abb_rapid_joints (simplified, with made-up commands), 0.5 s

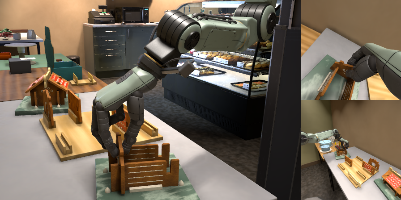R joints -18 15 80 -23 -65 41, 666 133 97, 2 1 -100, 95 -31 1, 3, tips 20 44 148, 31 66 150, 9 66 150, -14 52 68. Torso joints 822. Camera 898 668 371, -47 -83 -29, -87 49 1
MoveAbsJ [-18.2,14.7,80.3,-23.0,-64.5,40.6], v10, fine, tool0;
g_MoveTo 2.8;
Set_thumb [19.8,43.8,148.4];
Set_index [30.7,65.8,150.1];
Set_middle [8.7,65.6,149.5];
Set_ring [-13.6,51.6,67.8];
Set_torso [821.6];

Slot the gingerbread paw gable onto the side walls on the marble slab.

MoveAbsJ [-18.2,14.7,79.5,-23.2,-63.7,41.0], v10, fine, tool0;
g_MoveTo 0.0;
Set_thumb [19.8,45.3,147.9];
Set_index [30.7,64.3,149.6];
Set_middle [8.7,64.0,149.0];
Set_ring [-13.5,50.8,68.3];
